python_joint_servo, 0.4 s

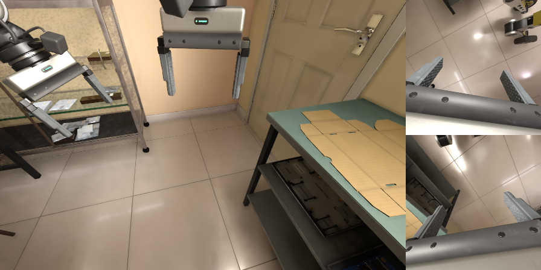R joints 121 6 -91 77 -60 98 -106, 402 36 1004, 0 0 -100, 0 100 0, 110. L joints 112 74 -95 103 -65 92 -78, 408 309 927, 6 -34 -94, -93 31 -17, 110. Torso joints 254. Base. Head 6 41. Camera 123 8 1135, 75 8 -66, 10 -99 0
right.servo_j([2.110, 0.098, -1.589, 1.352, -1.051, 1.715, -1.854])
right.gripper.move(0.110)
left.servo_j([1.960, 1.283, -1.653, 1.792, -1.131, 1.598, -1.354])
left.gripper.move(0.110)
torso.move(0.254)
base.move(0.000, 0.000, 0.000)
head.move(0.100, 0.721)

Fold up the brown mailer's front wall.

right.servo_j([2.110, 0.097, -1.590, 1.351, -1.051, 1.716, -1.854])
base.move(0.125, -0.001, -0.006)
head.move(0.098, 0.720)
